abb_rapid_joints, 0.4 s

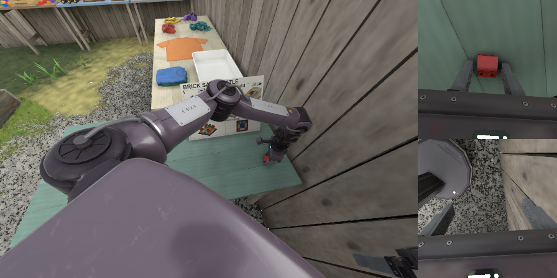R joints 159 67 -138 141 -84 28 110, 316 -268 285, 0 0 -100, 70 -71 0, 110. L joints 79 2 -106 54 -71 0 80, 547 14 20, 0 0 -100, 89 45 0, 45. Torso joints 700. Base. Head 39 55. Camera 111 43 660, 44 36 -82, 63 -78 0
T_ROB_R: MoveAbsJ [159.5,66.7,-138.1,141.2,-83.8,28.2,110.4], vmax, fine, tool0;
T_ROB_R: g_MoveTo 110.0;
T_ROB_L: MoveAbsJ [79.3,2.3,-105.6,53.8,-70.7,0.5,79.7], vmax, fine, tool0;
T_ROB_L: g_MoveTo 45.3;
Set_torso [700.1];
Set_base [0.0,0.0,0.0];
Set_head [39.2,55.4];

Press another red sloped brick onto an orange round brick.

T_ROB_L: MoveAbsJ [79.2,2.1,-105.6,53.7,-70.8,0.5,79.7], vmax, fine, tool0;
T_ROB_L: g_MoveTo 0.2;
Set_head [39.1,55.4];
